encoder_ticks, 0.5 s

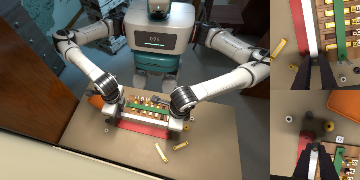R joints 109 25 -101 87 -72 89 -30, 489 -103 87, -1 0 -100, -100 0 1, 18. L joints 110 31 -102 89 -73 90 -34, 490 145 88, -1 0 -100, -100 0 1, 18. Torso joints 249. Base. Camera 704 79 715, -49 -19 -85, -25 97 -7
3293,2330,901,3034,1231,3059,1707,18,3299,2401,893,3064,1222,3068,1664,18,249,0,0,2048

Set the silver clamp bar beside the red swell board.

3220,2317,870,2989,1171,2998,1672,0,3224,2368,867,3011,1164,3002,1640,0,249,0,0,2048
